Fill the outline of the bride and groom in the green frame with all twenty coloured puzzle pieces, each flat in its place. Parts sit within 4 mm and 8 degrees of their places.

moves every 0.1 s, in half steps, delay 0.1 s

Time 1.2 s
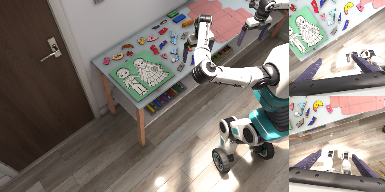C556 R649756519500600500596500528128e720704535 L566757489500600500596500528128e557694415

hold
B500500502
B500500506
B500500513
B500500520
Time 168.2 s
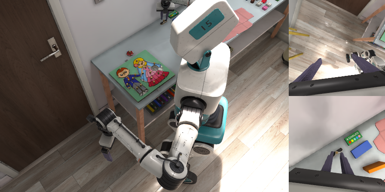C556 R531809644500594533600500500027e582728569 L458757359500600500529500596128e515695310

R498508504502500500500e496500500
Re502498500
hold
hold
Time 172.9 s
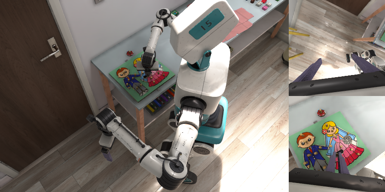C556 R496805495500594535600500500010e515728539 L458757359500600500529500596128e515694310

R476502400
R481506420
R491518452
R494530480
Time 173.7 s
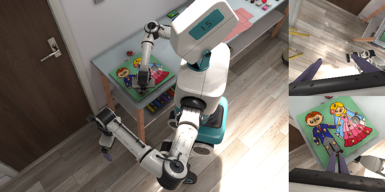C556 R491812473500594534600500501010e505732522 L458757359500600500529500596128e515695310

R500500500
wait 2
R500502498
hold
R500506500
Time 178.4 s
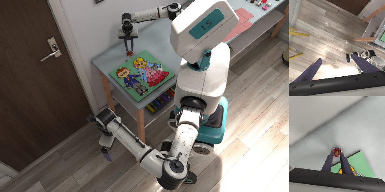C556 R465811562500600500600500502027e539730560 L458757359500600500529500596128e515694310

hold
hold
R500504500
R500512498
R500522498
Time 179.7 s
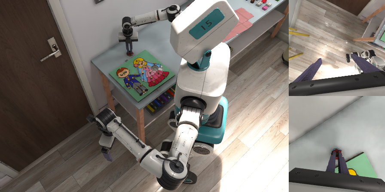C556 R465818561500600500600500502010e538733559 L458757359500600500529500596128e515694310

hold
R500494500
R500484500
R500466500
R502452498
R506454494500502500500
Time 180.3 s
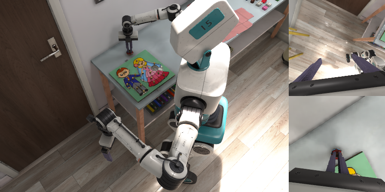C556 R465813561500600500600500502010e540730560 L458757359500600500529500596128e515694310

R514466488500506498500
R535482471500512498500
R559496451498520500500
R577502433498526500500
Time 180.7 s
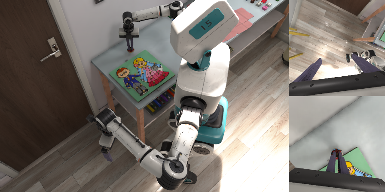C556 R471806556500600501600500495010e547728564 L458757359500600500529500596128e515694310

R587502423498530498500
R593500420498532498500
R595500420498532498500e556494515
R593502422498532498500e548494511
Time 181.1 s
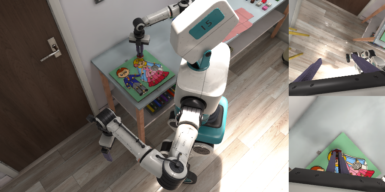C556 R490806540499600500596501473010e560727568 L458757359500600500529500596128e515694310

R587502425498530498500
R573504437498526498500
R557510453500520498500
R532522473
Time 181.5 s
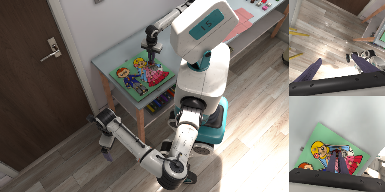C556 R505807527499600500589501455010e567727569 L458757359500600500529500596128e515695310

R512530488498504500500
R504526496
R500516498
R500508500
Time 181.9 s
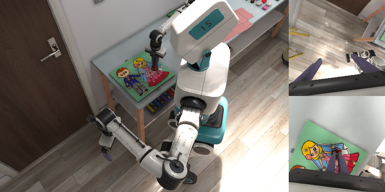C556 R510812523500600500587500451010e567729569 L458757359500600500529500596128e515695310

hold
hold
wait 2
R498500500
R498502500500502500500
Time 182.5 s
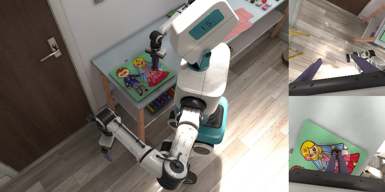C556 R510813523500600500587500451010e567729569 L458757359500600500529500596128e515695310

R498506500
R500510500
R500510500
R500510500
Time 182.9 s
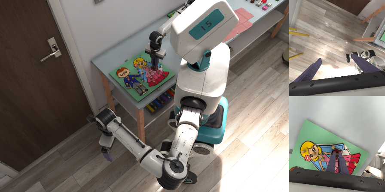C556 R509815523500600500587500450010e567730569 L458757359500600500529500596128e515695310

R500510500500498500500
hold
R500502500
R500502500
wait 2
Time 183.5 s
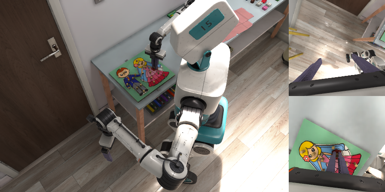C556 R509816523500600500587500451010e566730569 L458757359500600500529500596128e515695310

R500502500500500500517
hold
hold
hold
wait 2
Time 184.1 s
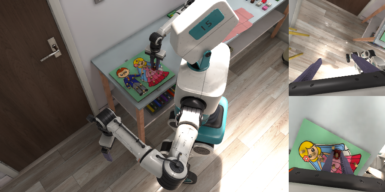C556 R509816523500600500587500451027e566730569 L458757359500600500529500596128e515695310

R500496500
R500490500
R500476502
R500460500
R500450498500500500540
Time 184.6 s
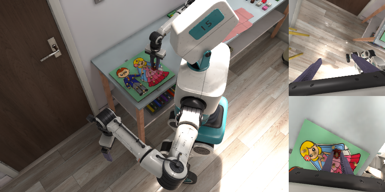C556 R510812523500600500587500451027e567729569 L458757359500600500529500596128e515695310

R498452496500498500540
R494452488500494498540
R490446476500490498540e472478498
R485434464500486500540e462472493
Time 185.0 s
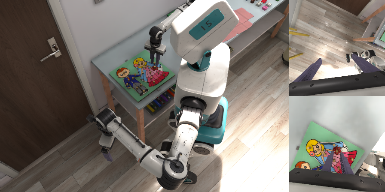C556 R509801521500600500588500453046e565725569 L458757359500600500529500596128e515694310

R479422456500480500540e450468489
R479422454500480500540
R483430460500482500540
R489448470500486500535
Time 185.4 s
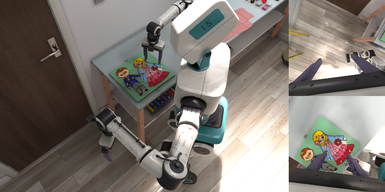C556 R504785512500600500594500466104e555719566 L458757359500600500529500596128e515695310

R492472484500492498500
R496488492
hold
hold
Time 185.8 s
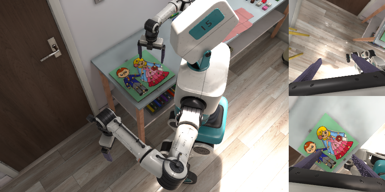C556 R503779508501600500596500471128e552717565 L458757359500600500529500596128e515695310

hold
hold
hold
hold
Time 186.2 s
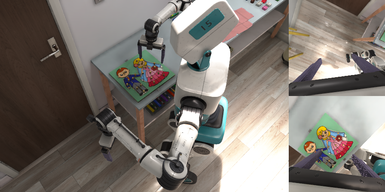C556 R503779508500600500596500471128e552717565 L458757359500600500529500596128e515695310

hold
hold
hold
hold
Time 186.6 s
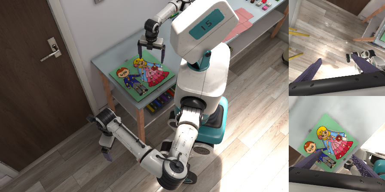C556 R503779508500600500596500471128e552717565 L458757359500600500529500596128e515695310

done
